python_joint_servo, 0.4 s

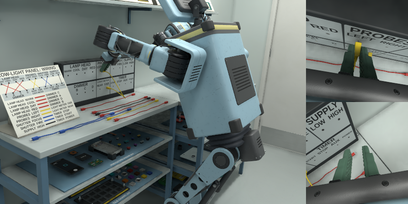R joints 149 37 -119 124 63 -85 -68, 531 -218 1091, 68 -32 -66, -42 -91 0, 21. L joints 128 15 -105 83 70 -68 -105, 653 46 1045, 61 0 -80, 0 -100 0, 11. Torso joints 436. Base. Camera -548 1256 1338, 55 -79 -27, -81 -58 5
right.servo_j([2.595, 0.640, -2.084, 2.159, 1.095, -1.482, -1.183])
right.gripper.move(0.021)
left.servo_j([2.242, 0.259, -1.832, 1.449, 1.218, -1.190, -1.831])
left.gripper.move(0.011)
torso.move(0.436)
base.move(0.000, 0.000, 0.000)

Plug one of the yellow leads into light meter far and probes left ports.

right.servo_j([2.589, 0.639, -2.086, 2.147, 1.093, -1.474, -1.191])
left.servo_j([2.224, 0.236, -1.829, 1.371, 1.213, -1.163, -1.875])
left.gripper.move(0.000)
